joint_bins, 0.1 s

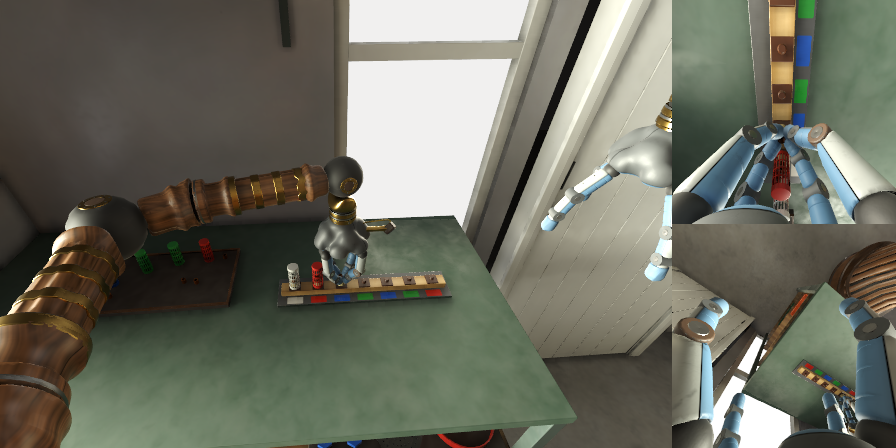R joints 70 104 -75 101 107 -101 -56, 627 -441 312, 0 0 -100, 0 100 0, 195, tips 0 -110 179, 109 0 179, 0 109 179, -109 0 179. L joints 28 84 -89 96 84 -91 122, 697 50 66, 0 -1 -100, -57 -82 0, 11, tips 0 11 179, 12 -1 181, 0 -19 178, -13 0 180. Torso joints 260. Base. Camera 123 6 668, 79 8 -61, 10 -99 0

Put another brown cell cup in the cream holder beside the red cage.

128 128 128 128 128 128 128 255 128 128 128 128 128 128 128 128 128 128 128 128 128 128 128 128 128 128 128 0 128 128 128 128 128 128 128 128 128 128 128 128 128 128 128 128
